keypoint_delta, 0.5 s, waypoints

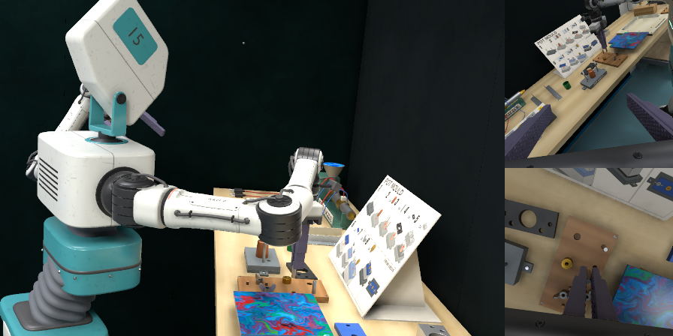R 154 505 1389, 0 100 0, 29 0 -96, 8. L -311 294 1827, 77 48 -42, -57 22 -79, 128. Base. Camera 1493, 2 19 98, 100 -8 0

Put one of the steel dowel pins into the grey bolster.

R455453690502499493497499509 L500500500 B500500500
